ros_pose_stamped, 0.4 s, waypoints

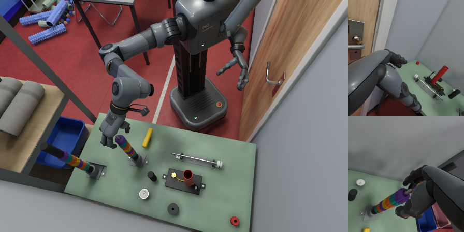R 404 -639 321, -1 -5 -100, 31 -95 4, 57, tips 16 10 124, 27 83 125, 6 83 125, -13 41 66. L 381 -99 265, 24 -83 -50, -97 -26 -3, 96, tips 17 13 122, 29 -106 123, 6 -107 125, -18 -107 121. Base. Camera 787 -549 1051, -43 16 -89, 49 87 -8
right_pose: {position: {x: 0.4040, y: -0.6391, z: 0.3205}, orientation: {x: 0.988, y: 0.154, z: -0.011, w: 0.022}}
right_gripper: {position: 0.0566}
right_thumb: {thumb_x: 0.0164, thumb_y: 0.0103, thumb_z: 0.1235}
right_index: {index_x: 0.0269, index_y: 0.0835, index_z: 0.1248}
right_middle: {middle_x: 0.0056, middle_y: 0.0834, middle_z: 0.1248}
right_ring: {ring_x: -0.0132, ring_y: 0.0407, ring_z: 0.0655}
left_pose: {position: {x: 0.3807, y: -0.0990, z: 0.2646}, orientation: {x: 0.682, y: -0.533, z: 0.405, w: 0.294}}
left_gripper: {position: 0.0960}
left_thumb: {thumb_x: 0.0168, thumb_y: 0.0126, thumb_z: 0.1220}
left_index: {index_x: 0.0291, index_y: -0.1059, index_z: 0.1235}
left_middle: {middle_x: 0.0056, middle_y: -0.1069, middle_z: 0.1246}
left_ring: {ring_x: -0.0180, ring_y: -0.1070, ring_z: 0.1210}
base: {forward: 0.0000, left: 0.0000, turn_left: 0.000}

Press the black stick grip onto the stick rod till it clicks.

right_pose: {position: {x: 0.3816, y: -0.6472, z: 0.3319}, orientation: {x: 0.977, y: 0.208, z: 0.029, w: 0.033}}
right_gripper: {position: 0.0580}
right_thumb: {thumb_x: 0.0164, thumb_y: 0.0094, thumb_z: 0.1235}
right_index: {index_x: 0.0269, index_y: 0.0827, index_z: 0.1248}
right_middle: {middle_x: 0.0056, middle_y: 0.0835, middle_z: 0.1248}
right_ring: {ring_x: -0.0134, ring_y: 0.0408, ring_z: 0.0658}
left_pose: {position: {x: 0.3806, y: -0.0995, z: 0.2645}, orientation: {x: 0.682, y: -0.533, z: 0.405, w: 0.294}}
base: {forward: 0.0001, left: 0.0000, turn_left: 0.000}
